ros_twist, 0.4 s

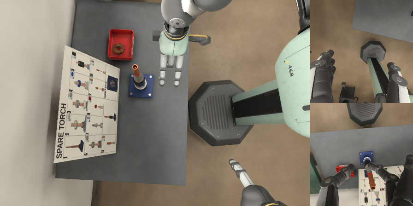R 486 -156 323, 0 0 -100, 14 99 0, 33, tips 0 -26 145, 23 102 130, 0 24 146, -23 102 130. L 339 276 345, 0 0 -100, 0 -100 0, 126, tips 0 76 145, 23 -74 147, 0 -74 147, -23 -74 147. Base. Camera 556 78 880, -1 -14 -99, -100 9 0

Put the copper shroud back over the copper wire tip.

right_twist: {linear: {x: -0.119, y: -0.037, z: 0.040}, angular: {x: -0.02, y: 0.00, z: -0.02}}
right_gripper: {position: 0.033}
right_thumb: {thumb_x: 0.000, thumb_y: 0.000, thumb_z: 0.000}
right_index: {index_x: 0.000, index_y: 0.000, index_z: 0.000}
right_middle: {middle_x: 0.000, middle_y: 0.000, middle_z: 0.000}
right_ring: {ring_x: 0.000, ring_y: 0.000, ring_z: 0.000}
left_twist: {linear: {x: 0.000, y: -0.001, z: 0.000}, angular: {x: 0.00, y: 0.00, z: 0.00}}
left_gripper: {position: 0.126}
left_thumb: {thumb_x: 0.000, thumb_y: 0.000, thumb_z: 0.000}
left_index: {index_x: 0.000, index_y: 0.000, index_z: 0.000}
left_middle: {middle_x: 0.000, middle_y: 0.000, middle_z: 0.000}
left_ring: {ring_x: 0.000, ring_y: 0.000, ring_z: 0.000}
cmd_vel: {linear: {x: 0.000, y: 0.000}, angular: {z: 0.000}}
